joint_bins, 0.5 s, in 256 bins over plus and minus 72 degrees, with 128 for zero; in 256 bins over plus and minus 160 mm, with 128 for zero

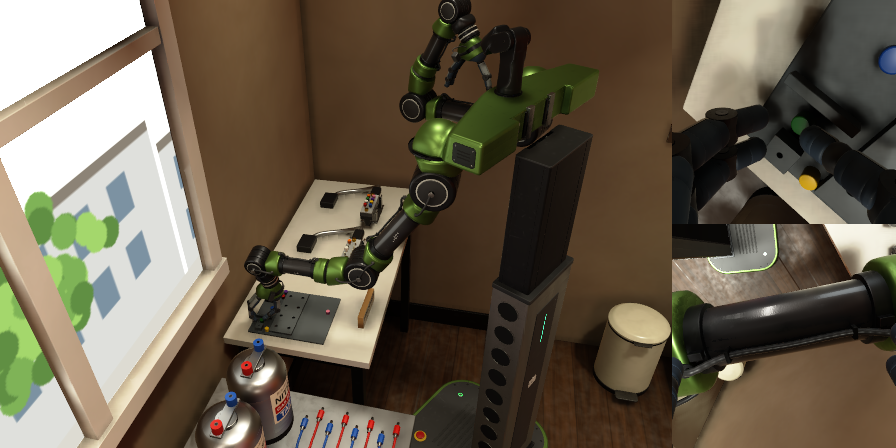R joints -5 79 126 -4 115 2, 275 -196 1551, 0 0 -100, 100 0 0, 126, tips 0 -75 146, 12 74 147, -12 74 147. L joints 28 26 64 8 -104 31, 573 494 890, 21 34 -92, -49 -77 -40, 20, tips 0 19 145, 12 -18 146, -12 -18 146. Torso joints 741. Base. Camera -663 1274 2261, 60 -56 -58, -71 -70 -5

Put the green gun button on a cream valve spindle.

128 128 128 128 128 128 255 128 128 128 128 128 128 128 128 128 129 131 124 128 129 127 40 128 128 128 128 128 128 128 128 128 128 128 128 128
